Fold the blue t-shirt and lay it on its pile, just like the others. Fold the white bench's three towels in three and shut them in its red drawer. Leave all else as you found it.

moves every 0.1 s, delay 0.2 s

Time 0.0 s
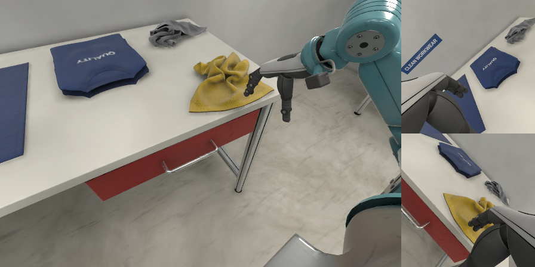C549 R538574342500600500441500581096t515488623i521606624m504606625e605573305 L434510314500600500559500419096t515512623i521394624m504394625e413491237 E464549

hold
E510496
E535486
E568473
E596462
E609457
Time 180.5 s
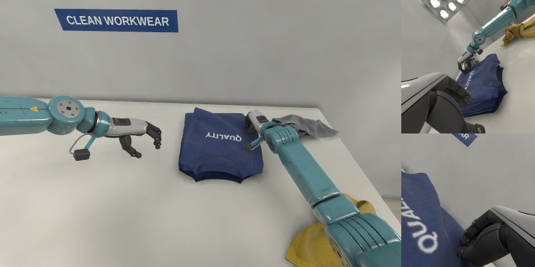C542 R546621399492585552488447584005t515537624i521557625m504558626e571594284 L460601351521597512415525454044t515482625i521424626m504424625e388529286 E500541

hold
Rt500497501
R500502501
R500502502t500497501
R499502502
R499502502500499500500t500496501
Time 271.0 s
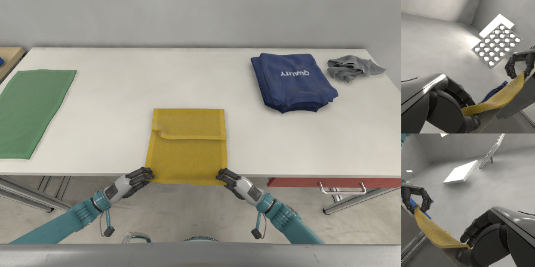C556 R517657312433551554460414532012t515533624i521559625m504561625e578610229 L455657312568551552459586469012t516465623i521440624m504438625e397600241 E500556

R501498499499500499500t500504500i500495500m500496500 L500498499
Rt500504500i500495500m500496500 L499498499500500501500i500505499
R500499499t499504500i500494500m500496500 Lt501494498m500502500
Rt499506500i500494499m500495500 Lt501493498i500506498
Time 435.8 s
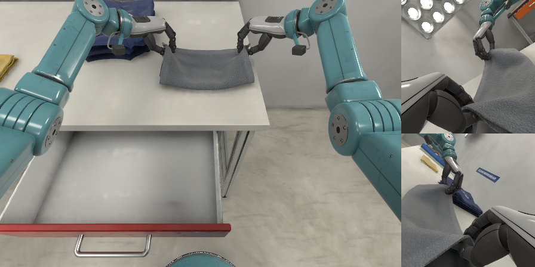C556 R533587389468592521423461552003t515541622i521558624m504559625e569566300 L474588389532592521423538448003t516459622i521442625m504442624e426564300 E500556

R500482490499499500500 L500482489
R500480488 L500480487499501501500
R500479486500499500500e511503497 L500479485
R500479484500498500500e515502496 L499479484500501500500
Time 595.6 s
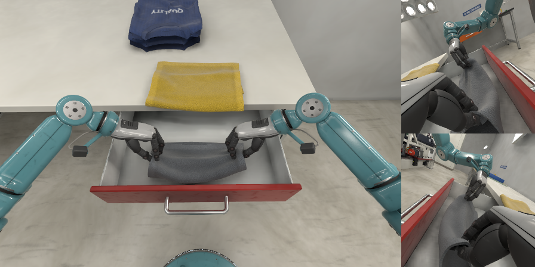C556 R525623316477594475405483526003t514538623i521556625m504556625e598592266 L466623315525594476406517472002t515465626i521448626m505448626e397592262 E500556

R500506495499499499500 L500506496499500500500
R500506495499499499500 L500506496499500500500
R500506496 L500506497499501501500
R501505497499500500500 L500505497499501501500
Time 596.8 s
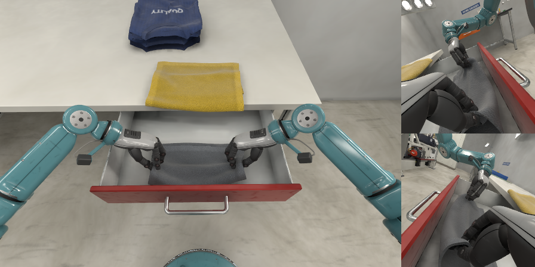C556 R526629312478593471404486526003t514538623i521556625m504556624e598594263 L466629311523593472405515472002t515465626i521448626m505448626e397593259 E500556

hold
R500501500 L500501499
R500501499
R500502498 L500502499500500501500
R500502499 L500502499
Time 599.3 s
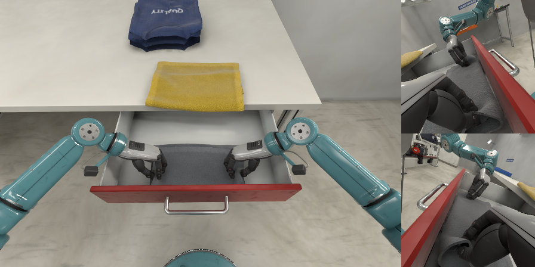C556 R526638308481594471404488525003t514538623i521556625m504556624e598596260 L466638307520594471404512473002t515465626i521448626m505448626e398595256 E500556

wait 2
R501500500499500499500 L498501500500500501500m500506497
R503500500t502508498i500494498m500498500 L497500500t502482494i499509496m499504497
R504501500500499499500t501498500i500502500m500504501 L496500499500501501500t501494498i500498499m499496499
R505501499500499499500t501496501i500505501m500504501 L496500499t501495498m499498499
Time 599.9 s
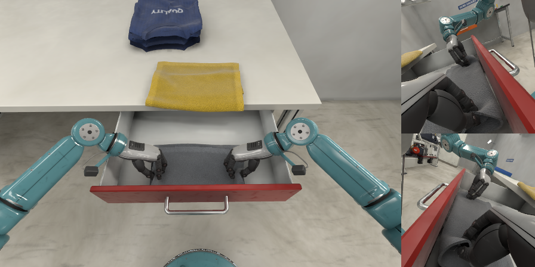C556 R526638308482594470404489525003t514538623i521556625m504556624e598595260 L466638307519594471404511473002t515465626i521448626m505448626e398595256 E500556

R505500499t501489501i500511500m500510500 L496500500499500501500t501502499i500492499m500493499
R504499500500500499500t500494501i500506500m500505500 L495500500499500501500t501499499i500497499m500497499
R504499500500500498500t500492500i500507500m500509500 L495500500t500505499i500492499m501492500
R504500500t500498500i500502500m500505500 L496500500500500501500t500503500i500496500m501495500
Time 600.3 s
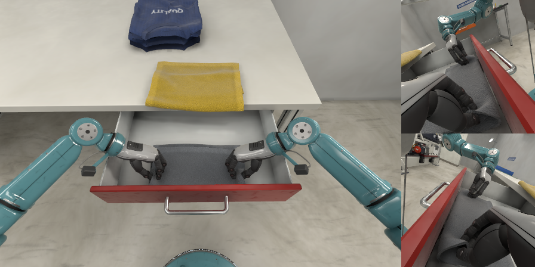C556 R528638307483594470403490524013t515533624i521561625m504561625e599595259 L464638307518594470404510473006t515464625i521444626m504443625e397595256 E500556

R504500500499499499500t500493500i500506500m500508500 L496500500t500508500i500493500m501490500
R504500500t500498500i500502500m500501500 L496499499500501501500t500504500i500497500m500496500
R504500500500500499500t500493500i500507500m500505500 L496499499500501501500t500508500i500493500m499494500
R504500500500500499500t500497500i500503500m500501500 L496500500t500503500i500497500m499499500
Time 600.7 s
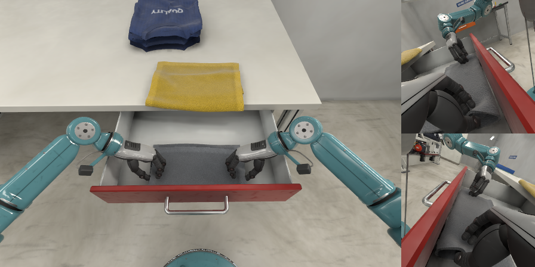C556 R530638307485594469403492524029t515525624i521568625m504571625e599594260 L462638307517594470404508473021t515470624i521436625m505434625e396594256 E500556

R504499500t500493500i500506500m500506500 L496500500500500501500t500508500i500493500m500494500
R504499500500500499500t500498500i500502500m500501500 L496499500t500503500i500497500m500498500
R503498500500499498500t500496500i500504500m500504500 L497497500500501502500t500508500i500493500m500493500
R502495500i500502500m500502500 L498495500500501502500t500503500i500498500m500498500
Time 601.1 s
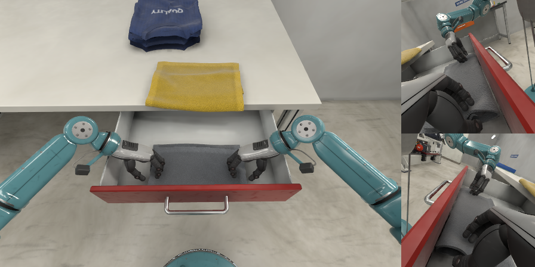C556 R531638307486594469403493523037t515521624i521573625m504573625e600594260 L460638307515594470404507474030t515475624i521431625m504430625e395593256 E500556

R501493501501499498500t500496500i500503500m500503500 L499493501500501502500t500506500i500494500m500494500
R501491501t500498500 L499492501501500502500t500502500i500498500m500498500
R501489502502500498500t500497500i500502500m500502500 L499490502502500502500t500504500i500496500m500496500
R501487503502500499500i500502500m500502500 L500487503502500501500
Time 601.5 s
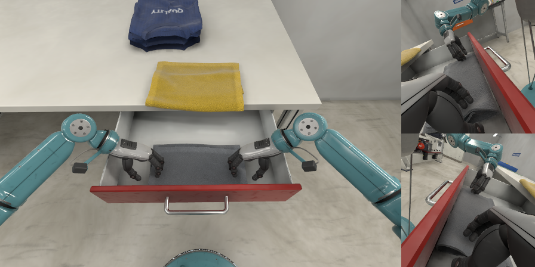C556 R532636307489595469403496522044t515517624i521577625m504577625e601593260 L459636307513594470403505475041t515481624i521425625m504425625e394592257 E500556

R500485504503499499500t500498500i500502500m500502500 L500484504503501501500t500504500i500497500m500497500
R499483506504499499500t500498500i500502500m500502500 L500483505504501501500
R499481508504500499500t500498500i500502500m500502500 L500482507504500501500t501503500i500497500m500498500
R500481509504500499500t500498500i500502500m500502500 L500481508504500501500m500498500
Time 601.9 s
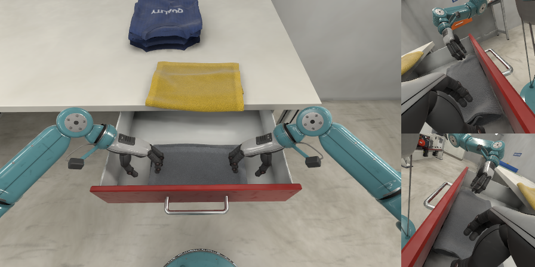C556 R533631309491596472402497522049t515515624i521579625m504579625e602591262 L459630308510596473403504476049t515485624i521421625m504421625e393591258 E500556

R500482510504500500500i500502500 L500481509504500501500
R500482511504501500500t500498500i500502500m500501500 L500482510505500500500t500502500i500498500m500498500
R499483511504501500500m500501500 L500484511504499500500
R499485511504500500500m500501500 L500485511504499500500
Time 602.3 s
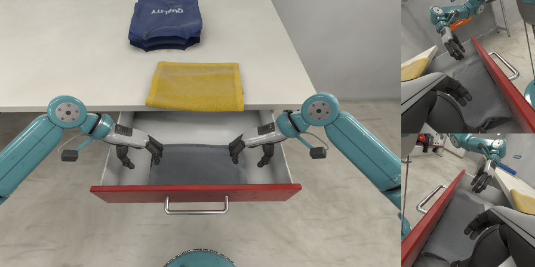C556 R533622313492597479402496521054t515513624i521581625m504582625e603588266 L459621312509598480403504476054t515488624i521419625m504419625e392588261 E500556

R500488511504500500500 L501487511503499500500
R500489510503501500500i500501500m500501500 L501489510503500500500m500499500
R500491509502501500500 L500492509502500500500
R499493508502500500500 L500493508502500500500
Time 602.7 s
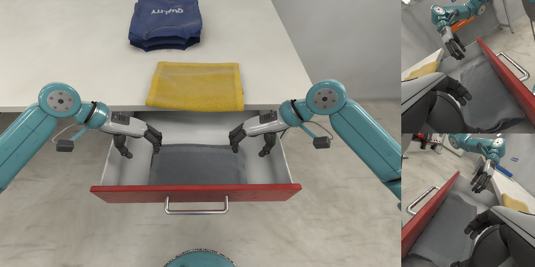C556 R533616318492598484403495522056t515511624i521582625m504582625e602587268 L459616316509598485403505475057t515489624i521417625m504417625e392587264 E500556

R499495506502500500500 L500495506
R500496504 L500496505502499500500
hold
R500499501
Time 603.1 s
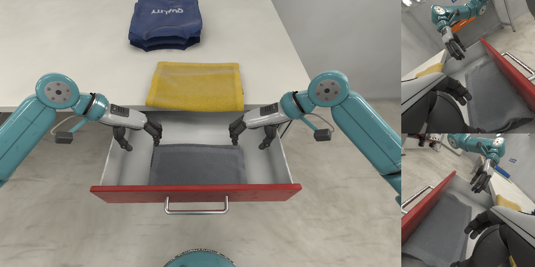C556 R532613321492599487403495522057t515511624i521583625m504583625e602586270 L459613320509599487403505476057t515489624i521417625m504417625e393586266 E500556

hold
hold
R500497502501500500500 L500497502
R500494504 L500493504
R500492506501500500500 L500491506501500500500
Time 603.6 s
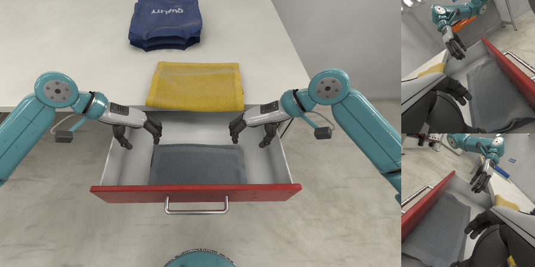C556 R532612322492599488403495522057t515511624i521583625m504583625e602586271 L459612321509599489403506475057t515489624i521417625m504417625e393586266 E500556

R500491506501501500500 L500491506502500500500
R500489508502501500500 L500489507502500500500
R499487510503501500500 L500487509502499500500
R499486512 L500486512502499500500
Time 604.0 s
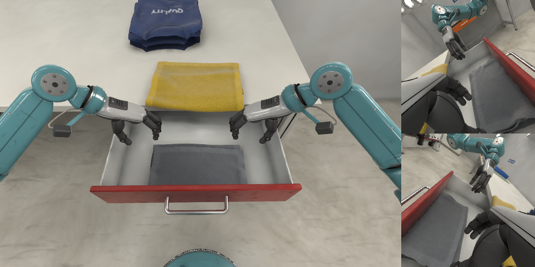C556 R532609324492599489403494523057t515511624i521583625m504583625e601585272 L459609323509599490403506475057t515489624i521417625m504417625e393585268 E500556

R500486514503500500500 L500486515503499500500
R500486516503500500500 L501486517503500500500
R499485519503501500500 L501486519503500500500
R498485522503501500500 L500485523503499500500
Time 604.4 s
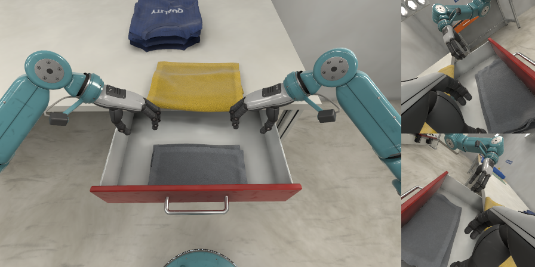C556 R532604329492599493403493523057t515511624i521583625m504583625e600582276 L459603328509599494404507474057t515489624i521417625m504417625e395582272 E500556

R498486525503501500500 L500485526503499500500
R499487527503501500500 L501487529503499500500
R499489528503501500500 L501489530504499500500
R499493528503501500500 L501492530
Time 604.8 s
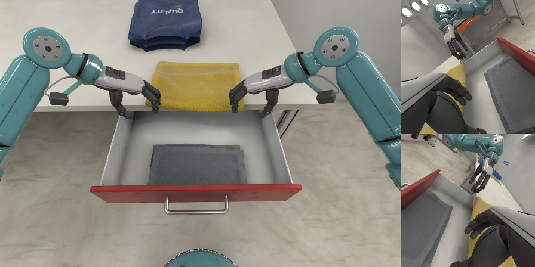C556 R532597338492600498403492524057t515511624i521583625m504583625e596578283 L459597338509600498404508474057t515489624i521417625m504417625e398579279 E500556

R498496528503501500500 L501496529503499500500
R499500527 L501500528
R499502525501501501500 L501502526
R500504522 L501504524501499499500
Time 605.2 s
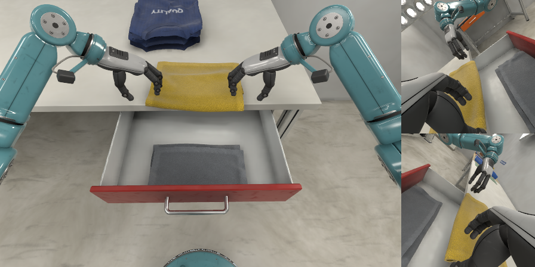C556 R531594350491600501404491525057t515511624i521583625m504583625e591574289 L460594350509600502404509473057t515489624i521417625m504417625e404575287 E500556

R500505520 L502505522
R500505518 L501505519
R500505516501501501500 L501505516500499500500
R500506513 L501506513
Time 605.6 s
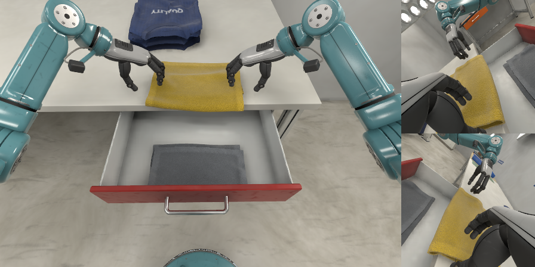C556 R531596361490600502404490526057t515511624i521583625m504583625e584570295 L460596362510599503405511472057t515489624i521417625m504417625e411570293 E500556

R500505511 L501505511
R499504509 L501505510
R500504508 L501504508
R500503505 L501503504
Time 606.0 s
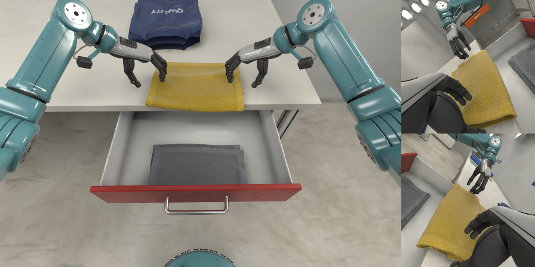C556 R531598366489599503404489526057t515511624i521583625m504583625e581569297 L461598367510599503405511472057t515489624i521417625m504417625e414569296 E500556

L500501502
hold
hold
R500505500 L500504500501500499500
